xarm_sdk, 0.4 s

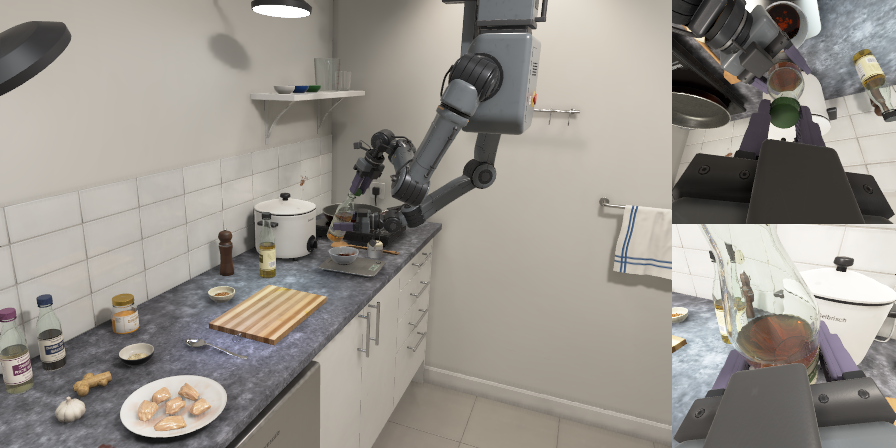R 549 -29 178, 95 31 -4, 31 -92 26, 68. L 466 -19 309, 46 -10 -88, 47 87 15, 31. Base. Camera -234 1686 708, 40 -87 -28, -91 -42 1
right.set_servo_cartesian([549.4, -29.2, 177.9, 98.7, -74.9, 99.6])
right.set_gripper_position(613)
left.set_servo_cartesian([465.8, -18.9, 308.9, 170.3, 26.7, 147.3])
left.set_gripper_position(283)
base.move(0.0, 0.0, 0.0)

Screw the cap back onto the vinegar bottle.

right.set_servo_cartesian([549.9, -29.0, 179.4, 98.1, -74.9, 100.1])
right.set_gripper_position(523)
left.set_servo_cartesian([469.5, -19.3, 303.8, 170.2, 26.7, 147.3])
left.set_gripper_position(0)
base.move(0.0, 0.1, 0.0)
